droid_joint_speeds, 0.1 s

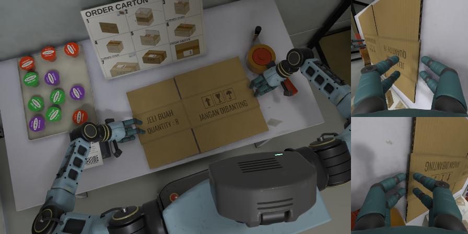R joints 12 57 -32 84 90 -71 -94, 404 -312 31, -4 50 -86, -8 86 50, 14, tips 19 -15 131, 19 15 131, -19 15 131, -19 -16 131. L joints 20 54 -50 90 102 -56 -85, 401 179 37, -1 -69 -72, 1 72 -69, 43, tips 18 31 131, 19 -28 131, -19 -28 131, -19 31 132. Torso joints 744. Base. Camera 96 128 1250, 24 -8 -97, -33 -94 0

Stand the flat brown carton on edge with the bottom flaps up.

[0.00, 0.00, 0.00, 0.00, 0.00, 0.00, 0.00, 0.87, 0.000, 0.000, 0.000, 0.000, 0.000, 0.000, 0.000, 0.000, 0.000, 0.000, 0.000, 0.000, 0.03, -0.03, 0.01, -0.05, 0.00, -0.04, -0.02, 0.64, 0.000, 0.000, 0.000, 0.000, 0.000, 0.000, 0.000, 0.000, 0.000, 0.000, -0.013, -0.003, 0.000, 0.000, 0.000, 0.00]
